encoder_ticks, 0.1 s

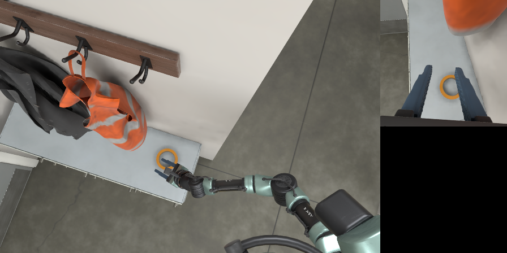R joints 11 46 -96 66 10 -37 -121, 554 318 270, 59 37 -72, 53 -85 0, 40. Torso joints 759. Camera 397 261 1689, 17 -9 -98, -45 -89 0
2171,2574,950,2800,2166,1626,673,40,759

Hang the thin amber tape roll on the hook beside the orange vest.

2179,2579,947,2817,2172,1615,671,40,734
